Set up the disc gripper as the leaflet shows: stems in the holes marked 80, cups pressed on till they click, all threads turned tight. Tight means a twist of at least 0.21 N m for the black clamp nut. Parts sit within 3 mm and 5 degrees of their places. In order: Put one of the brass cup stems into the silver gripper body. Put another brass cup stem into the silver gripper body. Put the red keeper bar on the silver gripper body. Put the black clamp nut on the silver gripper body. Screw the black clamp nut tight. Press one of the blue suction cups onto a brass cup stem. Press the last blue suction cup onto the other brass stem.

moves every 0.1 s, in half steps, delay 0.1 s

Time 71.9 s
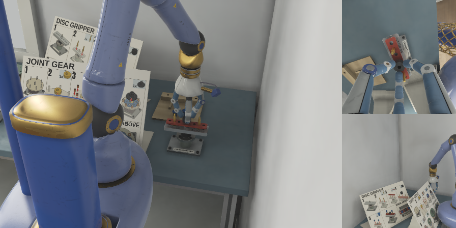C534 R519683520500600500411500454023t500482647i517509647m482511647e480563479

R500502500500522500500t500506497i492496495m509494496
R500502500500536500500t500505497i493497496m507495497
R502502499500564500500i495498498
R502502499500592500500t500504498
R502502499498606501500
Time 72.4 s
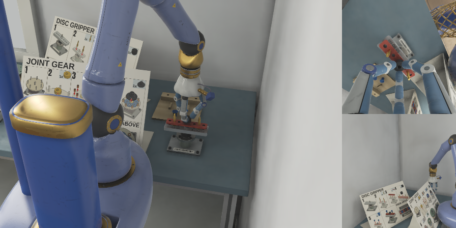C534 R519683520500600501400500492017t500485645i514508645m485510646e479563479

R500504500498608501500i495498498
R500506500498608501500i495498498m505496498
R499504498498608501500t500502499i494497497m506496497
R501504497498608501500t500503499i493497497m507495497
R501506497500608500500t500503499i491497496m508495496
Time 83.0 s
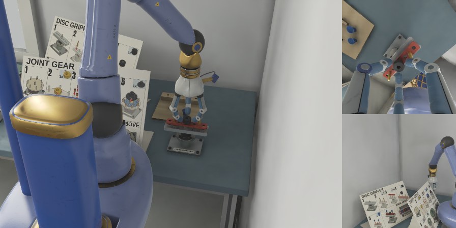C534 R519683520500600501494501400035t500474647i522512647m477513647e466565493

Rt500501500m501500500
hold
R500506500
R500512500500498500500
R500510500
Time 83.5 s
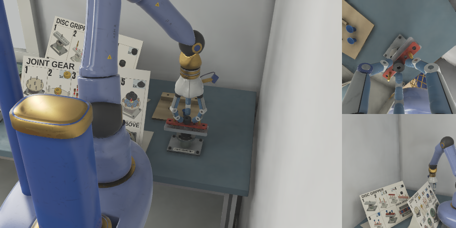C534 R519684520500600501495501400033t500475647i521512646m479512647e466566493

hold
hold
R500498500500502500500t500504500i498499500m503498500
R501500502t500506500i496498500m505497500
R501500502t500506500
R501500502500498500500t500506500i496498500m501500500
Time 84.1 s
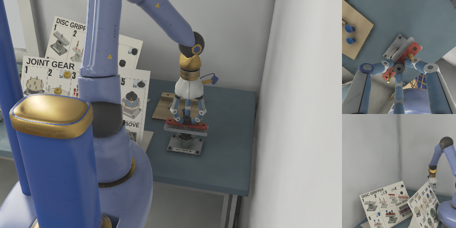C534 R519685520500600500495500400028t500479647i520512646m481511647e466566494

R500500500500500500500t500506500i496498500
R500500500t500500499i496498500
R500500500500502500500t500502499i500499500m502498499
R500500500500504500500t500512494i488493493m515491492
R500500500500504500500t500522489i477487485m526484484
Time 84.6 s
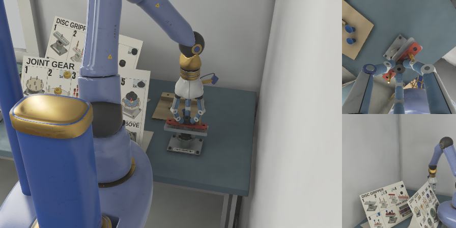C534 R519685520500600500494500400024t500482647i517510647m481512647e466566495

Rt500528483i469483476m533480476
R500498500500504500500i470483477
R499498498500506500500t500526484i470484478
R499498498500508500500
R500498500500512500500i470485478m531479477
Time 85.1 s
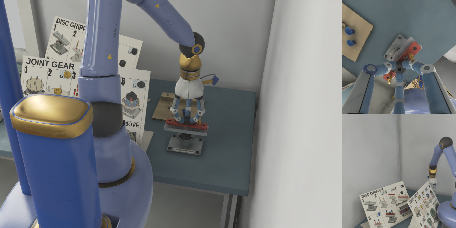C534 R519685520500600500490500400019t500485646i515507645m483512646e466566495

R502498499500514500500
R502498499500512500500
R502498499500514500500i469487478m530477477
R502498499500514500500
R502498499500514500500
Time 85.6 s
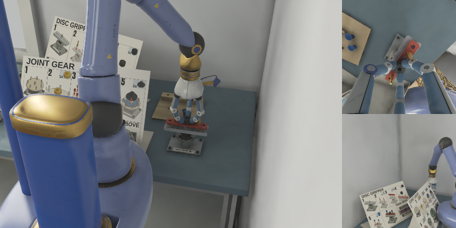C534 R519685520499600500479500402019t500485646i516506645m484513646e465567496

R502498499500514500500i467489478m528476477
R502498499499512498500
R502498499499508498500i466490478m527474477
R502498499500506500500
R502498499500506500500i466491478m526473477
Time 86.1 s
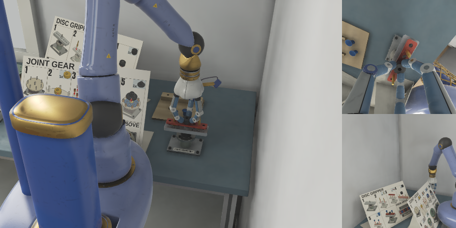C534 R519685520500600500469500405019t500485646i516505645m485514646e465567497

R502498499500506500500
R502498499500506500500i465492478m526472477
R502498499500506500500
R500498500500506500500
R500498500500506500500
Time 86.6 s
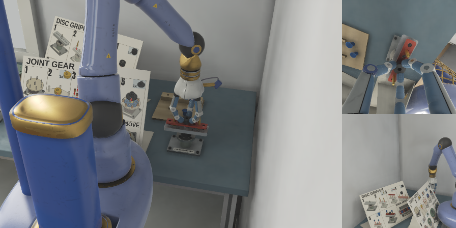C534 R519685520500600500465500406019t500485646i516506645m484513646e465567497

R500498500500506500500i465493477m526471476
R500500500500500500500
hold
hold
hold
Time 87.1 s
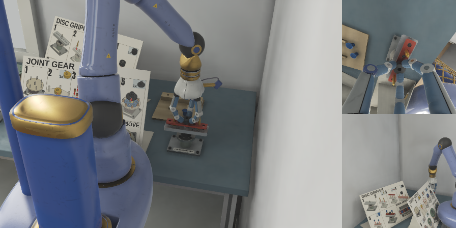C534 R519685520500600500464500407019t500485646i516506645m484513646e464567497

Rt501525485i465494477m526470476
Rt501524486i466492478m526472477
R500500500500500500500t500512494i484494492m515488492
R500500500500496500500t500500499i500499500m501500500
R500500500500492500500t500499500i501500500m499500500
R500500500500492500500t500499500i501501500m499500500
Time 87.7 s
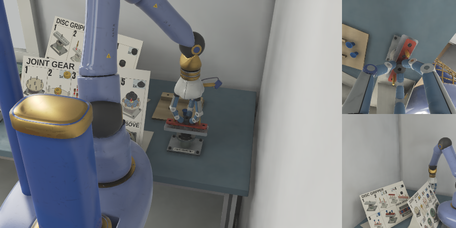C534 R519685520499600500466500406021t500484646i517506646m484513647e465567497

R500500500500490500500t500499500i501501500m498500500
R500500500500488500500t500497500i502502500m498501500
R500500500500488500500t500492500i505505500m494502499
R500500500500488500500i504504500m495500499
R500500500500490500500i502503500m498499500
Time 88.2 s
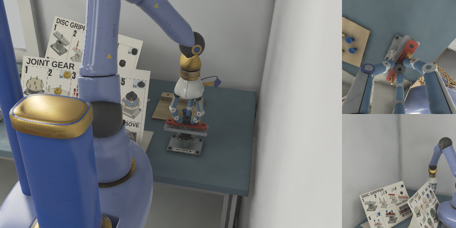C534 R519685520499600500476500403029t500479647i520509646m480515647e465567496

Rt500499500m500498500
hold
Ri500501500
hold
R500488500t500501500i499500500m501499500
R500472500t500507498i492495497m509495497
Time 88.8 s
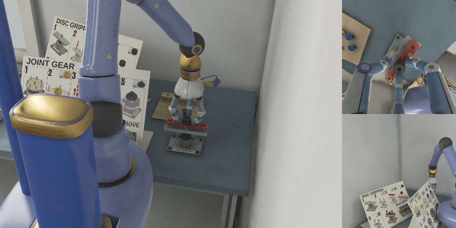C534 R519685520499600500480500402035t500475647i522512646m477513646e466567496

R498462505500484500500t500502500i498499500m502499500
R494462519500460500500t500505498i494497498m506496498
R489470535500438500500t500498501i503502502m497501502
R484482550500424500500m498501501
R483494557500418500500
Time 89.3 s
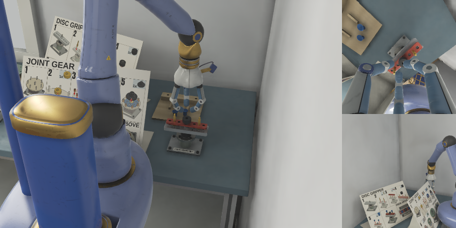C534 R518676524500600501507501400024t500480645i517510645m483510645e464564489

R484500559500416500500
R488500559500416500500
R493500558501414502500
R498500560501414502500
R505500561503416501500
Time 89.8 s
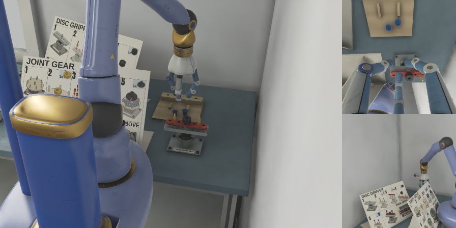C534 R514676540500600499577500436030t500477647i520512647m480511646e466567496

R512502560503416501500
R517504557502416499500
R519514551502416499500
R516528546501416502500
R513542536501416502500
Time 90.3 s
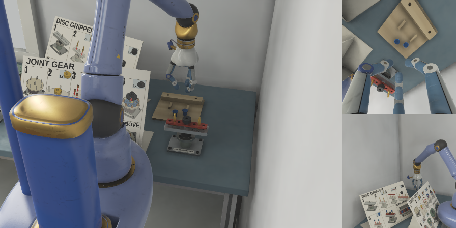C534 R518677556500600499599500512030t500477647i520512647m480511646e471572505

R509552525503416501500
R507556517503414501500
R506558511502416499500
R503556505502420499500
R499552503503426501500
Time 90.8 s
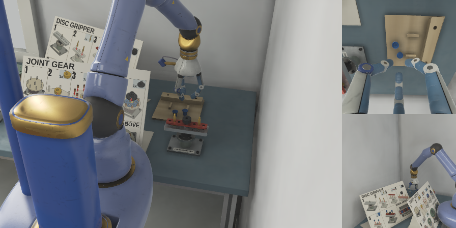C534 R520691563500600499560501580030t500477647i520512647m480511646e481580513

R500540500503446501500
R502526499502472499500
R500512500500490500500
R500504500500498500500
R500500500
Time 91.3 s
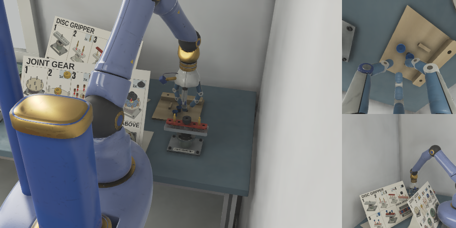C534 R520701564500600500522500598030t500477647i520512647m480511646e486583515

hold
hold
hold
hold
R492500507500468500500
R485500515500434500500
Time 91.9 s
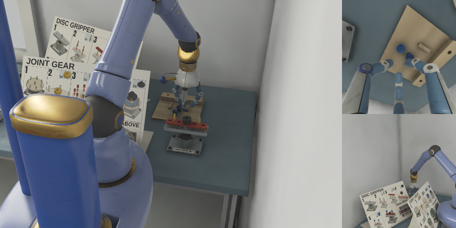C534 R520701564500600500519500598030t500477647i520512647m480511646e486583515

R482500517500422500500
R482500517500424500500
R483498516501436502500
R488498511501450502500
R492500507500472500500
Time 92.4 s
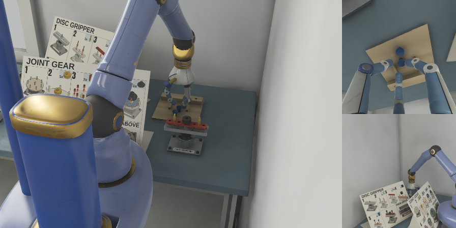C534 R516701568500600500454500589030t500477647i520512647m480511646e489584514

R497500504500490500500
Re495500503
hold
hold
hold
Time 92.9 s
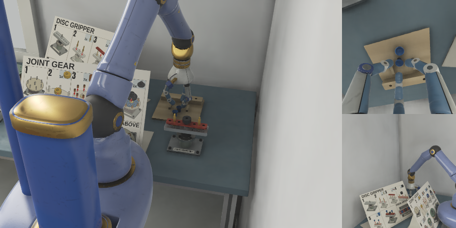C534 R515701569500600500447500585030t500477647i520512647m480511646e489584515

hold
R499512498
R499524498
R500528500
R500526500
R500518500
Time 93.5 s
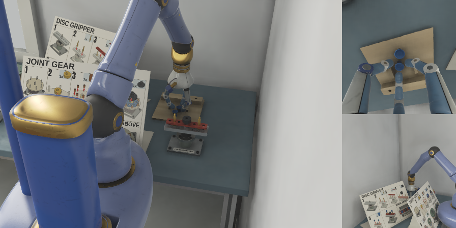C534 R515706569500600500447500585030t500477647i520512647m480511646e490586516

R499512498
hold
hold
hold
Rt500505500i495497500m504498500
hold
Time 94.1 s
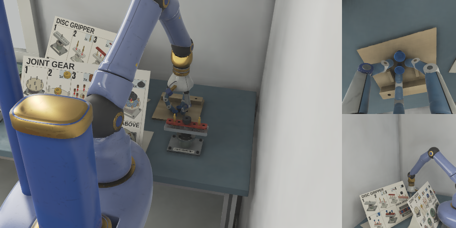C534 R515708569500600500447500585030t500477647i520512647m480511646e490588517

Rt500505500i495497500m504498500
Rt500505500i495497500m504498500
Rt500505500i495497500m504498500
Rt500505500i495497500m504498500
Rt500505500i495497499m504497500
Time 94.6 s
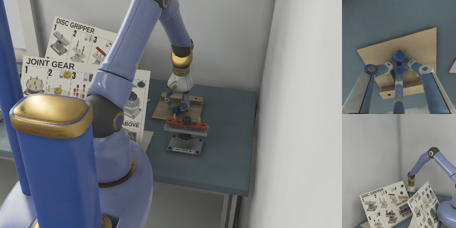C534 R515708569500600500447500585014t500486647i513507647m486508647e490588517

Rt500503500m502499500
Rt500504498i494496497m505497497
Rt500507495i489494493m511494493
Rt500510494i485491491m514492491
Ri486492491
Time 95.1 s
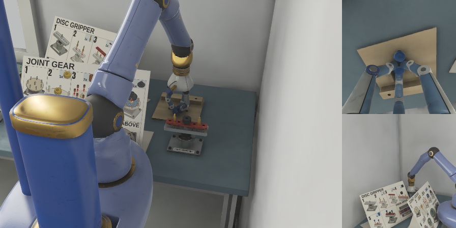C534 R515708569500600500447500585009t500488646i510506646m488507646e490588517

Ri487493492m512493493
hold
hold
R500482500500498500500t500515492i481489487m518489488
R500458500t500518489i477487483m523487484
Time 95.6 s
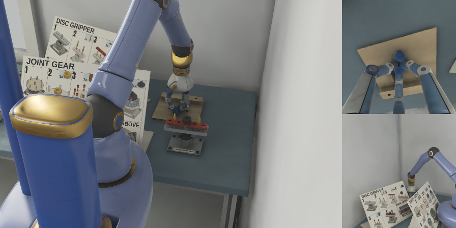C534 R515708569500600500447500585008t500488646i510506646m488507646e490588517

R502434495500496500500i476487483
R504416491500492500500
R506406481500490500500
R508404468500490500500
R514414449500488500500
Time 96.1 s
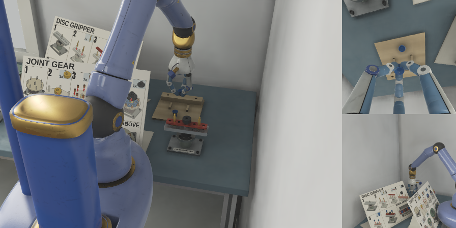C534 R516686565500600501441500581007t500489645i510506646m489507646e487578508

R519426430498488501500
R525448416498490501500
R527468406498490501500
R528486401498490501500
R529496398498490501500
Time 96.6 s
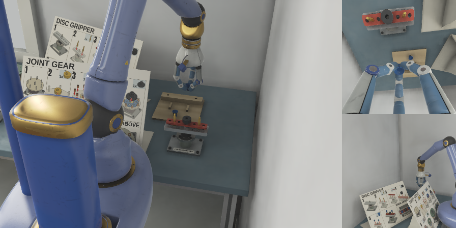C534 R522671544500600501433499575007t500489645i509506646m489507646e482567489

R527504403498490501500
R523506412498490501500
R520510428497492499500
R516512446497494499500
R510512467
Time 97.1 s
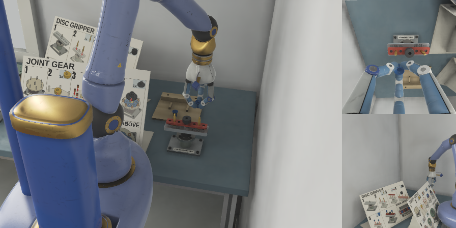C534 R528673520500600501427500568007t500489645i509506646m489507646e479563477

R503512485
R502508495
hold
hold
hold
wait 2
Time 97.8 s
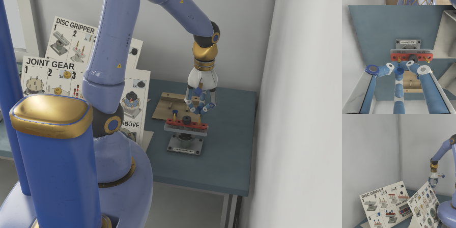C534 R529675517500600500427500568007t500489645i509506646m489507646e480563477

Rt500517490i477486483m523486483
hold
hold
R500502500
R500506500
R499510498
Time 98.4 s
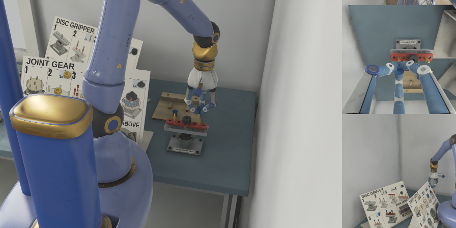C534 R529676517500600500427500568007t500489645i510506646m489506645e480563477

R498510496
R499510498
R500510500
R500510500
R499508498
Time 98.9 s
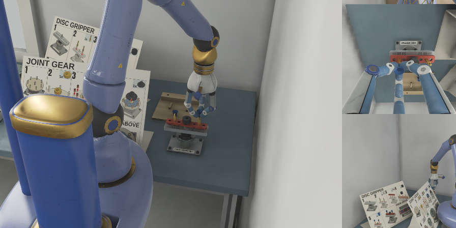C534 R529679517500600500427500568007t500489645i510506646m489506645e481563478

R499508498
R500508500
R500508500
hold
hold
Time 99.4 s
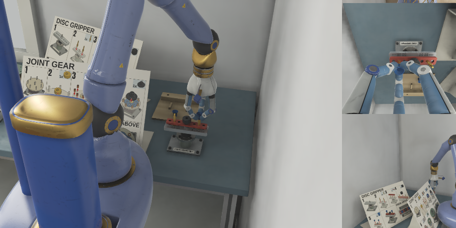C534 R529681517500600500427500568007t500489645i510506646m489506645e483564479

hold
R500502500
R500504500
R500508500
R500512500
R499514498
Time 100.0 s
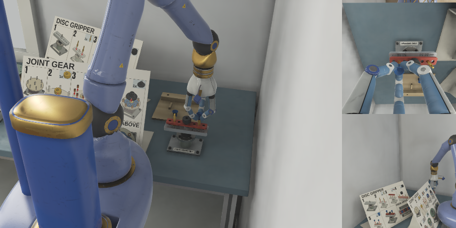C534 R529681517500600500427500568007t500489645i510505646m489506645e483564479

R499516498
R500520500
R500500500500500500500
hold
hold
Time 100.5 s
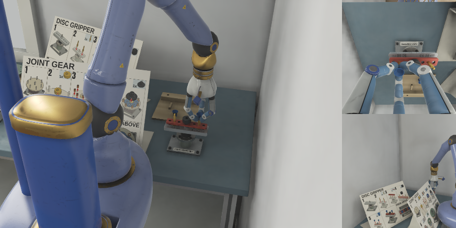C534 R529682517500600500427500568007t500489645i509505645m488507645e483564479

hold
hold
hold
R502496499
R502494499
R500494500
hold
hold
R500500500i476487482
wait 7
R500496500t500512493i483490488m517490489
R500494500500502500500t500504498i495497497m505497497
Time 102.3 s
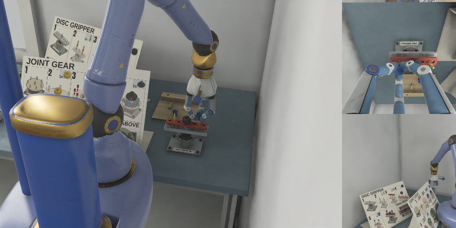C534 R529681517500600500427500568007t500489645i509505646m488507645e483564479

Rt500499500i501500500m499500500
R502496499500498500500t500499500i501501500m499501500
R502498499500498500500t500499500i501501500m499501500
R500498500500502500500t500498499i501501499m499501499
Rt500493500i506503500m495503500
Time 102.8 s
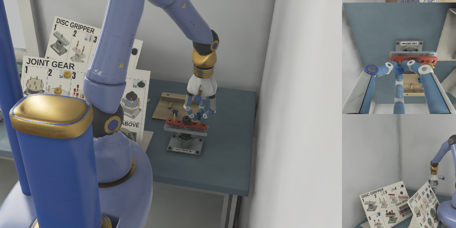C534 R529681517500600500427500568013t500487646i512507647m486508646e483564479

R500500500500498500500t500491500i509505499m493504500
Rt500493501i507504500m494503501
Rt500496501m497501501
Ri501501501
hold
R500496500
